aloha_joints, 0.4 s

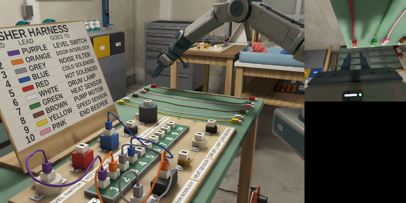R joints 61 60 2 60 35 30 -55, 518 -651 67, 54 -32 -78, 51 86 0, 26. Torso joints 524. Base. Camera 673 871 417, -9 -95 -30, -100 9 0
[1.057, 1.048, 0.030, 1.042, 0.605, 0.522, -0.968, 0.23, 0.524, 0.000, 0.000, 0.000]

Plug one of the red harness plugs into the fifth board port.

[1.238, 1.073, 0.329, 1.198, 0.712, 0.258, -1.264, 0.23, 0.524, 0.000, 0.000, 0.000]
